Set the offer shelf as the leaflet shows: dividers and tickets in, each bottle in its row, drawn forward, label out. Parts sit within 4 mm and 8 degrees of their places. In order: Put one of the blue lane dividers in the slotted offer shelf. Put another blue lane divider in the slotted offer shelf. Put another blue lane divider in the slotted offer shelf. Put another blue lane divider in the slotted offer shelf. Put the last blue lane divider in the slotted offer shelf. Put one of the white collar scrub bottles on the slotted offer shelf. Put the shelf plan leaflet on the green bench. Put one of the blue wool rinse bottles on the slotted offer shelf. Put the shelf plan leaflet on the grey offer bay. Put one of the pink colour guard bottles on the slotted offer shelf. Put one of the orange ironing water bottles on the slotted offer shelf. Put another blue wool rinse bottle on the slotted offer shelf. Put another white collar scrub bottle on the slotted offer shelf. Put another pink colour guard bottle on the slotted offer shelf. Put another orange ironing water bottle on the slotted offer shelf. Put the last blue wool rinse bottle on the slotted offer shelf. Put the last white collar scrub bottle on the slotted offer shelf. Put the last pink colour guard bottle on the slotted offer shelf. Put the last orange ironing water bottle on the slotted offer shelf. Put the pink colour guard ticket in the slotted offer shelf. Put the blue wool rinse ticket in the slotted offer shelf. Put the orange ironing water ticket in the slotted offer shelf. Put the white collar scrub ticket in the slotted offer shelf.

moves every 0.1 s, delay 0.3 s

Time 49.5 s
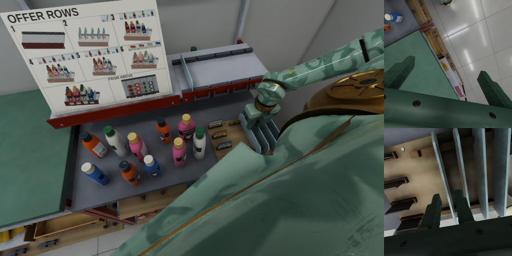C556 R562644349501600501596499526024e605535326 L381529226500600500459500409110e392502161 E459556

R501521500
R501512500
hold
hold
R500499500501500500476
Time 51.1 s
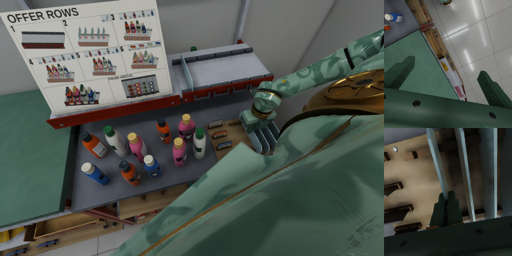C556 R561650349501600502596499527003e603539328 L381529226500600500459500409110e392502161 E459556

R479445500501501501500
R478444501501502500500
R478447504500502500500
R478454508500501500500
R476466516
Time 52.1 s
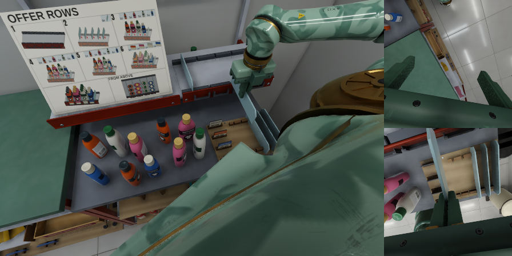C556 R541603356501600504597498523003e605532325 L382529226500600500459500409110e392502161 E459556

R466499550e455513529
R467498549502499500500e456509524
R471500543502499500500
R476502535502499500500
R485507523
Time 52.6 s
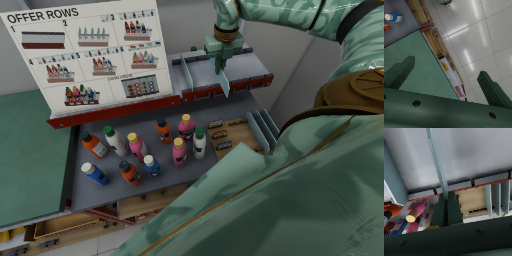C556 R523601383500600504597499525003e584542342 L381529226500600500459500409110e392502161 E459556

R493511512
R498508505
R500503501501500501500
R500500500
hold
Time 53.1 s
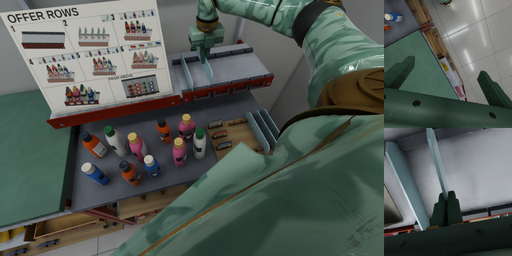C556 R512604399500600505597498526003e567546349 L381529226500600500459500409110e392502161 E459556

hold
R500502499
R500504499
R500505499
R500505500500500501500
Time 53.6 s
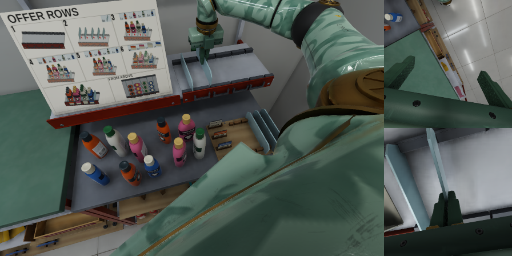C556 R512604399500600506597499526003e568546349 L381529226500600500459500409110e392502161 E459556

R500505499
R501505498
R501505498
R501504499499500499500
R500504500498500499500
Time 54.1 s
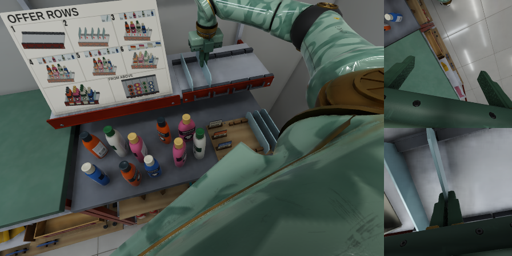C556 R512607399499600506597500526003e568547349 L381529226500600500459500409110e392502161 E459556

R500505501498500500500
R500505501498500500500
R500505500
R500504500
R500503500500500500500
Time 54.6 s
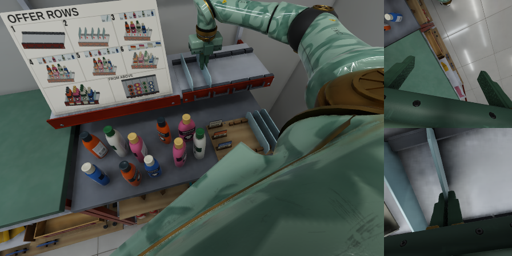C556 R512610399499600503597500526003e567548349 L381529226500600500459500409110e392502161 E459556

hold
hold
R500500500
hold
hold
hold
